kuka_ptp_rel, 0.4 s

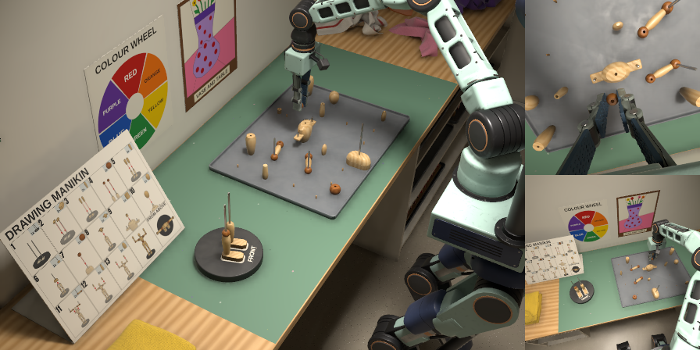R joints 40 57 41 74 -39 63 8, 613 -181 122, 1 0 -100, 6 100 0, 18. Torso joints 330. Base. Camera -173 1364 1339, 38 -65 -65, -86 -51 0

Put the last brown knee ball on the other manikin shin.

PTP_REL {A1 -5.25, A2 -7.49, A3 2.12, A4 10.24, A5 1.85, A6 -2.13, A7 15.63}
GRIP(0.0)
